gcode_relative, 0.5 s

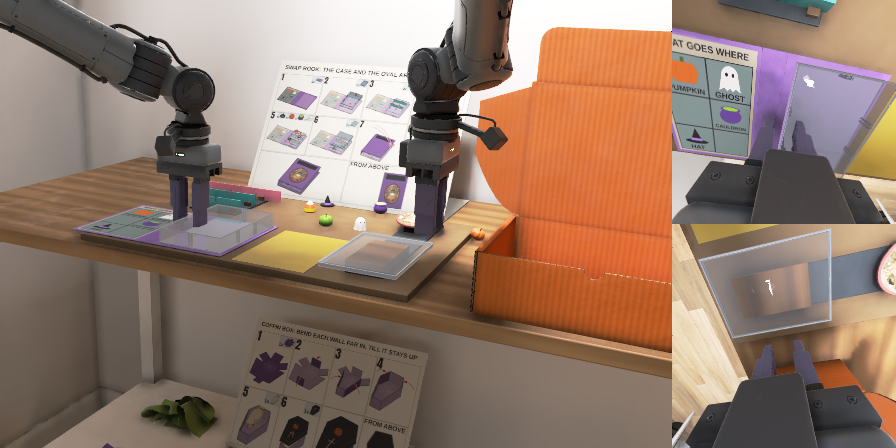R 183 -261 87, 0 0 -100, 100 0 0, 28. L 180 146 37, -1 0 -100, 1 -100 0, 28. Base. Camera -810 -559 376, 88 39 -28, 42 -91 3

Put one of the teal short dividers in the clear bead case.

T2 G91 G1 X29.7 Y7.8 Z34.2 A0.2 B-0.5 C-23.4 S28.0
